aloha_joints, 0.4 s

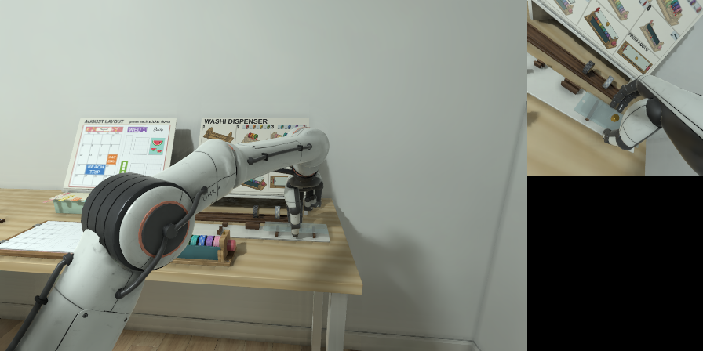R joints 26 32 59 2 68 -55, 760 -246 816, 0 -1 -100, 100 8 0, 55, tips 21 28 177, 34 105 178, 9 105 178, -14 57 87, -30 57 79. Torso joints 171. Base. Camera -17 -298 1169, 95 18 -25, 18 -98 -1
[0.453, 0.554, 1.024, 0.037, 1.188, -0.963, 0.40, 0.021, 0.028, 0.177, 0.034, 0.105, 0.178, 0.009, 0.105, 0.178, -0.014, 0.057, 0.087, -0.030, 0.057, 0.079, 0.171, 0.000, 0.000, 0.000]

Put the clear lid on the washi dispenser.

[0.410, 0.428, 1.070, -0.028, 1.262, -0.911, 0.29, 0.022, 0.042, 0.174, 0.033, 0.097, 0.177, 0.008, 0.098, 0.176, -0.014, 0.059, 0.081, -0.030, 0.058, 0.074, 0.171, 0.000, 0.000, 0.000]
